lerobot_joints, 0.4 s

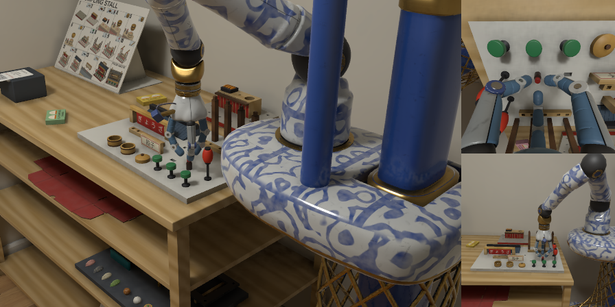R joints -65 54 -60 134 79 46 -23, 374 71 61, 0 1 -100, 85 -53 0, 25, tips 0 -20 146, 18 10 146, -17 10 147. Torso joints 591. Base. Camera -579 870 647, 64 -63 -43, -70 -72 1
{"j1.pos": -64.8, "j2.pos": 54.2, "j3.pos": -60.3, "j4.pos": 134.3, "j5.pos": 79.3, "j6.pos": 46.1, "j7.pos": -23.4, "grip.pos": 17, "thumb_x.pos": 0.0, "thumb_y.pos": -20.5, "thumb_z.pos": 146.4, "index_x.pos": 17.7, "index_y.pos": 10.0, "index_z.pos": 146.4, "middle_x.pos": -17.3, "middle_y.pos": 10.0, "middle_z.pos": 146.5, "t1.pos": 590.8, "forward.pos": 0.0, "left.pos": 0.0, "turn_left.pos": 0.0}

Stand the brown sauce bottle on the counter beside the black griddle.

{"j1.pos": -64.7, "j2.pos": 55.2, "j3.pos": -59.1, "j4.pos": 134.0, "j5.pos": 80.3, "j6.pos": 45.5, "j7.pos": -23.4, "grip.pos": 18, "thumb_x.pos": 0.0, "thumb_y.pos": -20.4, "thumb_z.pos": 146.4, "index_x.pos": 17.9, "index_y.pos": 9.9, "index_z.pos": 146.6, "middle_x.pos": -18.1, "middle_y.pos": 10.6, "middle_z.pos": 146.8, "t1.pos": 590.8, "forward.pos": 0.0, "left.pos": 0.0, "turn_left.pos": 0.0}
